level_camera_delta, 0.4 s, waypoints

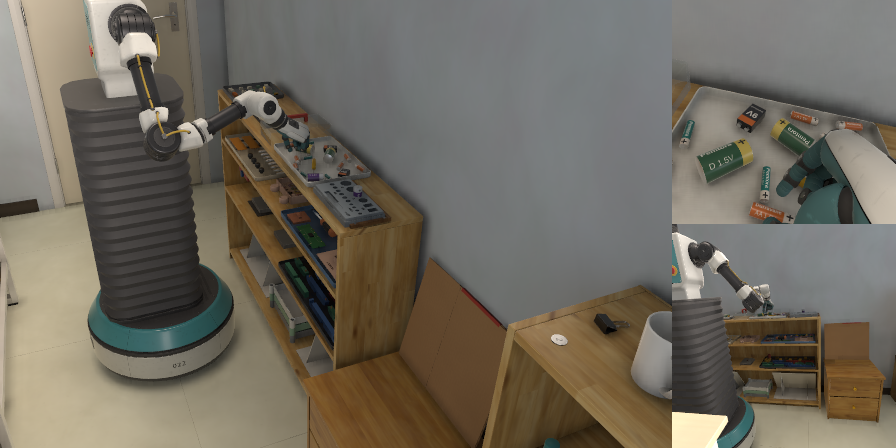R -109 799 1861, -6 93 35, 99 0 15, 10, tips 15 29 124, 15 65 126, 6 43 74, -10 40 66, -21 39 59. Base. Camera 1723, 1 50 86, 100 -3 0

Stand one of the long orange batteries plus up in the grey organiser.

R513498475508490501499t500500500i500500500m500500500r501500500l500500501 B500501500
